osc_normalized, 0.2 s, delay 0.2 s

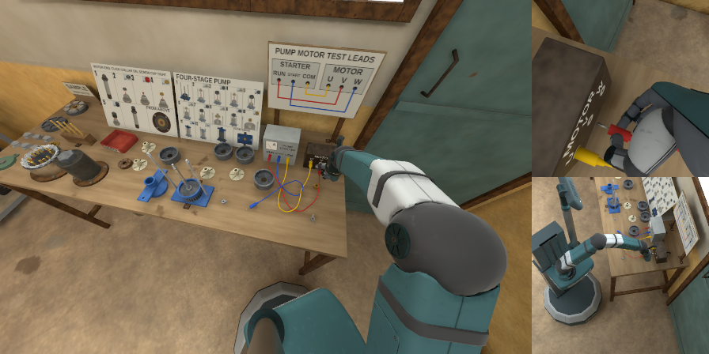R 330 584 42, -26 69 -68, 59 -44 -68, 2, tips 18 34 106, 18 57 108, 7 46 62. Base. Head 70 56. Camera -36 240 667, 19 52 -83, 94 -34 0

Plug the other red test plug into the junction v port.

[0.019, 0.022, -0.001, 0.000, 0.000, 0.000, 1.00, 0.000, 0.000, 0.000, 0.000, 0.000, 0.000, 0.000, 0.000, 0.000, 0.000, 0.000, 0.000, 0.000, 0.000]
